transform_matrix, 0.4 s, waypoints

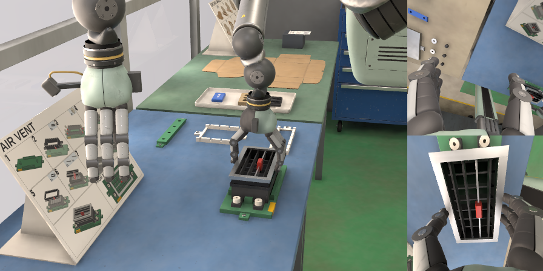R 336 -131 86, 1 -1 -100, -100 -1 -1, 98, tips 0 -60 145, 23 55 147, 0 55 147, -23 55 146. L 478 392 325, -1 1 -100, 34 -94 -1, 126, tips 0 76 145, 23 -74 147, 0 -74 147, -23 -74 147. Base. Camera 110 1113 679, 26 -89 -38, -96 -28 -2
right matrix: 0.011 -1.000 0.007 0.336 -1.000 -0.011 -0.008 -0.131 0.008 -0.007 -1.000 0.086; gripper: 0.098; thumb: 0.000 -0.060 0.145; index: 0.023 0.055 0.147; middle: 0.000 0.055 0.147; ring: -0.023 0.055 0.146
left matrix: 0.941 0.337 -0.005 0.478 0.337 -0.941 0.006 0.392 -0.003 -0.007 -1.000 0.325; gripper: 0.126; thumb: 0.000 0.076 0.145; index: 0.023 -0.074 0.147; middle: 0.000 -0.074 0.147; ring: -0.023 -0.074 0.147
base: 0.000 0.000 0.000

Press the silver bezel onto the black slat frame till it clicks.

right matrix: 0.010 -1.000 0.010 0.336 -1.000 -0.010 -0.007 -0.131 0.007 -0.010 -1.000 0.089; gripper: 0.083; thumb: 0.000 -0.018 0.142; index: 0.023 0.033 0.147; middle: 0.000 0.033 0.147; ring: -0.023 0.032 0.146
left matrix: 0.941 0.337 -0.006 0.479 0.337 -0.941 0.005 0.392 -0.004 -0.007 -1.000 0.325
